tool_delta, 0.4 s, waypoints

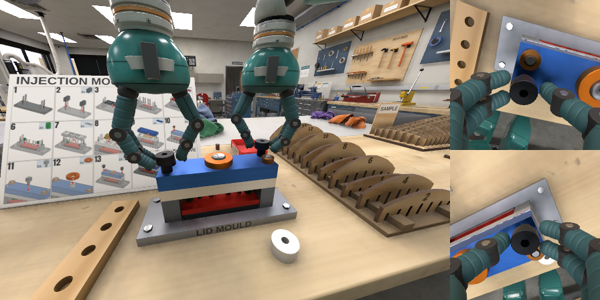R 71 90 272, -1 100 1, 98 1 -19, 29, tips 0 -23 145, 12 22 146, -12 22 147. L -90 89 209, -1 100 1, 92 0 39, 29, tips 0 23 145, 12 -22 147, -12 -22 147. Base. Head 7 22. Camera 1080, 0 37 93, 100 0 0

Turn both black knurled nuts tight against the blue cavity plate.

R500500500500500398501t500501500i500500501m500500500 L501498500500500397499t500500500i500500500m500501500 E500500
